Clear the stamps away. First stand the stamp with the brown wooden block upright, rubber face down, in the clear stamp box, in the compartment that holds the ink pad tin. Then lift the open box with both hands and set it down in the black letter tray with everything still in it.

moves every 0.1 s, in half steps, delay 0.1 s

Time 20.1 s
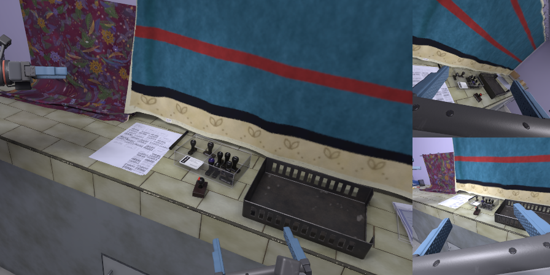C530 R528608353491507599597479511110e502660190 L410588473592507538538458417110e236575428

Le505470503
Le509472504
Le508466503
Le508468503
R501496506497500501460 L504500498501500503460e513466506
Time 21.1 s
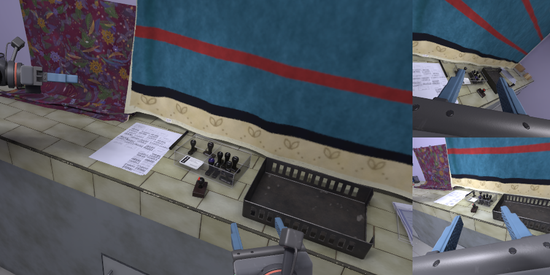C530 R532609364493517598598485509058e514650194 L419592472592516536539464415049e246555432

R508500527491504503473 L522510493501502510500
R504498519493504503500 L515506491502502508500
R505498522493504503500e539468524 L515506491502502508500
R508502524492504502500e537480531 L518508495502502508500
R510502525492504502500e521520548 L521512497502502508500
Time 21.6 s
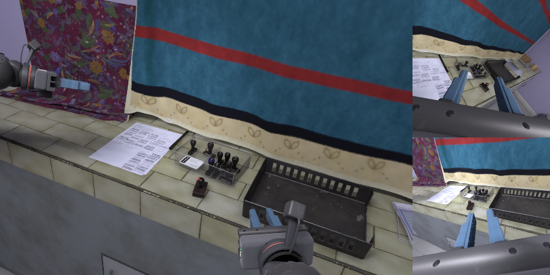C530 R535610372496525597599489507021e526641200 L426596470591524534540469414048e256543435

R509502523492504504500e504564567 L521510497502502508500
R509502523492502504500e493586584 L519508496502504508500
R508502524492502502500e485594598 L520510494502504508500
R506500528492504502500e482592610 L522510493502504508500
R506500530491506503500e484582612 L523512494501502510500
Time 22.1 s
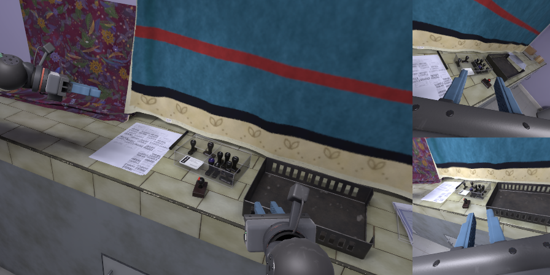C530 R538612379499533595600492504021e525658219 L433600469590531531540474412048e266535438

R507502529491506503500e485570610 L523512494502502511500
R509502530491504503500e484560607 L525512495502504511500
R510502528492504504500e484548600 L523512494501504510500
R510502533491506503500e483542606 L526512493502504511500
R513504542488508504500e477544633 L537518491503506514500
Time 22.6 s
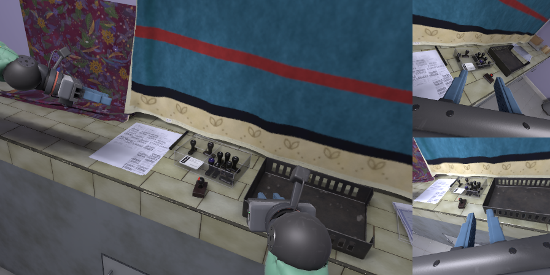C530 R541613388501540591600496500021e520677246 L440604468587540529539479411048e279525438

R519506555484510506500e472540659 L547526490502508518500
R523510563481510507500e473528664 L554530490503510521500
R527512571478512507500e472512666 L563534489503512524500
R530512585475516510500e470498677 L573542484504514527500
R533514591473518508500e471482670 L578544484505516529500
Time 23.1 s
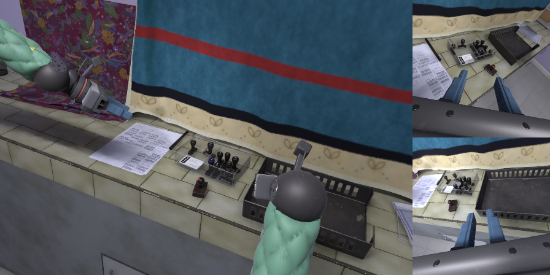C530 R548617405506556583600502491021e512686286 L456613466581555522534488407048e305511437

R534516597471520507500e470472662 L581548482503518531500
R532516586474520507500e474466634 L574544482503516528500
R526512573478518505500e479466608 L563534484502514523500
R521510559481516504500e483470584 L551528488501512520500e610512479
R519510558483514503500e484468578 L547530490501512520500e596528489
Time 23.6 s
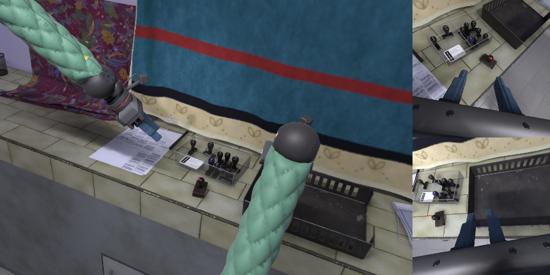C530 R557622429513574566596506474021e505679325 L477625462567573512521497402048e346499426

R526516573481516504500e479458589 L557540490502516523500e604542492
R536522586475522505500e475446603 L572548485500518526500e615558492
R537522589474522502500e472438604 L572548485498518525500e610564493
R531522576477520502500e473444588 L561542488500516522500e590564497
R520514554484516502500e479454565 L541526489500514514500e560560506
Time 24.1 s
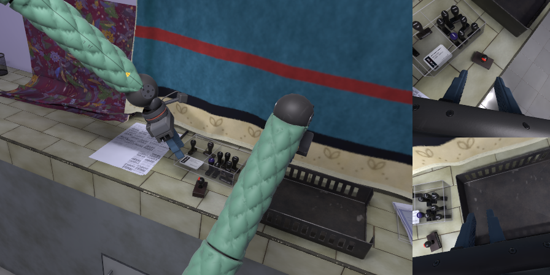C530 R566628450519587546590503458021e499667350 L494638460550586503506500400048e372507421

R510504533491510499500e486468543 L525514490499508509500e535556516
R503498514495506497500e493482522 L509504494499504504500e519546518
R499498504 Le513534513
L498496499
hold
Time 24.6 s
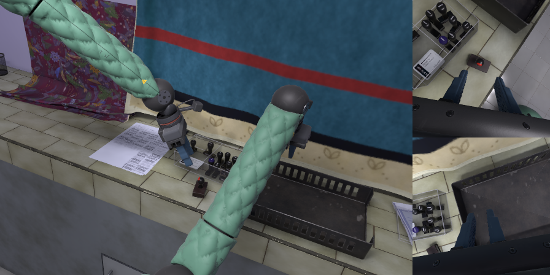C530 R568630457522590539587500451021e495660360 L499641458545589499500500400048e380513421

hold
hold
R497494498 L496494499
R495492497
hold
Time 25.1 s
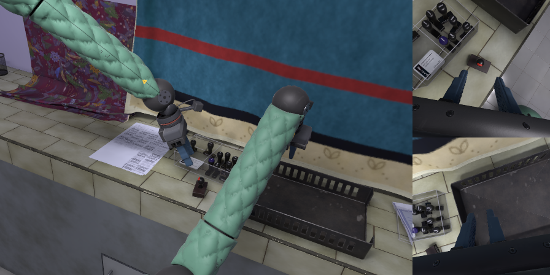C530 R568630457522590539587500451021e495660360 L499641458545589499500499400048e380513421

L497496498
R498496499
hold
L498500499
L504510498e511542519
L513526499501502498500e515560529
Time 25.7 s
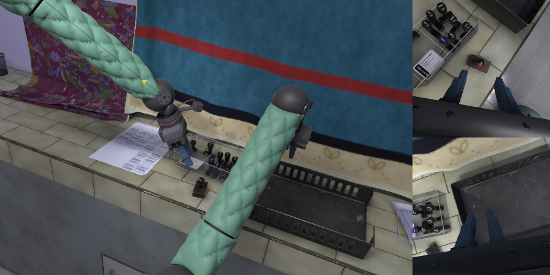C530 R568630457522590539587500451021e495660360 L500642458545589500500500400048e380513421

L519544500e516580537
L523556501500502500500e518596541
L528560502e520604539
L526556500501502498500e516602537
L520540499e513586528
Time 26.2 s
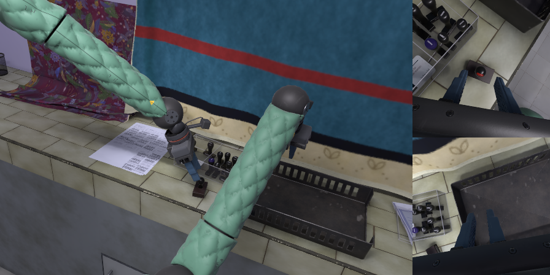C530 R568630457522590539587500451021e495660360 L507657459545589499498499400048e382529428

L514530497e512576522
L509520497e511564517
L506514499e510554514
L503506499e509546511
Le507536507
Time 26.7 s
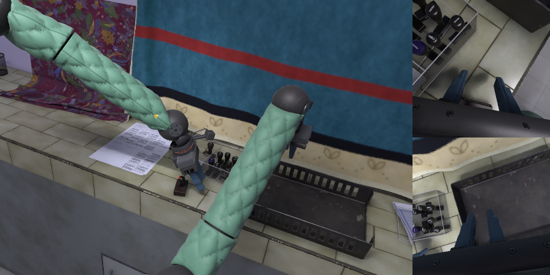C530 R568630457522590539587500451021e495660360 L510664459545589499497500400048e384540432

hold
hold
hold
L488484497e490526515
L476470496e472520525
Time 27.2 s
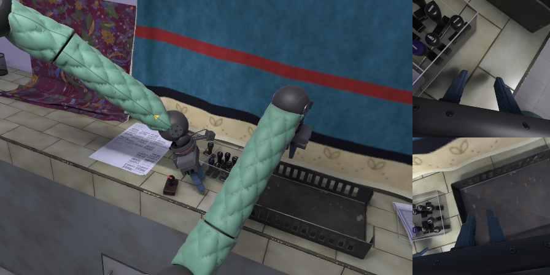C530 R568630457522590539587500451021e495660360 L510664459545589499497500400048e384541432

L455458499502498501500e450506529
L436456499502496501500e438494529
L417468498500494500500e429496532
L411490497499492502500e426512535
L433518496499492502500e445540536
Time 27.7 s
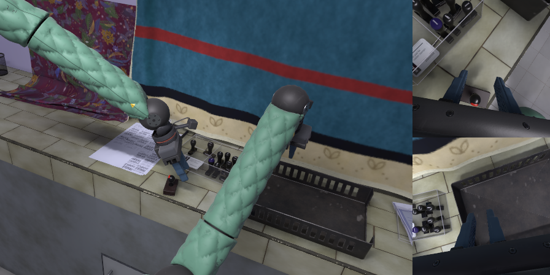C530 R568630457522590539587500451021e495660360 L494656459545589501501501400048e368533437

L463534497e471562533
L485538497e483576532
R498498499 L496528499e490572527
L498512499e498554518
Le502538511
